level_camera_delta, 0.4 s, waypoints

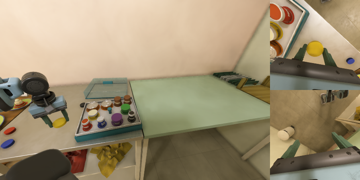R 422 114 -92, 0 100 0, -87 0 49, 110. L -364 373 309, -1 100 0, -83 0 -56, 54. Base. Head 30 32. Camera 450, 0 53 85, 100 0 0

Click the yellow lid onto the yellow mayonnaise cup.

R500500500 L589478544500500500493 B500500500
